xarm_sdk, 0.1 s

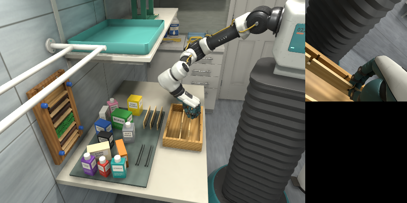R 288 -349 107, 0 5 -100, -37 93 5, 0, tips 16 38 124, 24 54 125, 7 54 125, -10 43 56, -22 42 51. Base. Camera 1049 -59 696, -70 -47 -54, -54 84 -2
arm.set_servo_cartesian([288.2, -348.8, 107.3, 177.2, 1.3, -158.4])
arm.set_gripper_position(2)
arm.move_thumb(15.6, 38.5, 123.8)
arm.move_index(23.6, 53.9, 125.0)
arm.move_middle(7.0, 53.6, 125.3)
arm.move_ring(-10.1, 43.2, 55.7)
arm.move_little(-22.1, 41.8, 50.8)
base.move(0.0, 0.0, 0.0)

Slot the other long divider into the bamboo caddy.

arm.set_servo_cartesian([286.8, -346.1, 96.4, 177.3, 2.6, -157.7])
arm.set_gripper_position(0)
arm.move_thumb(17.1, 51.6, 119.0)
arm.move_index(22.2, 47.4, 122.4)
arm.move_middle(5.6, 47.5, 122.0)
arm.move_ring(-10.4, 42.6, 55.9)
arm.move_little(-21.5, 41.4, 51.2)
base.move(-0.1, -0.1, 0.0)
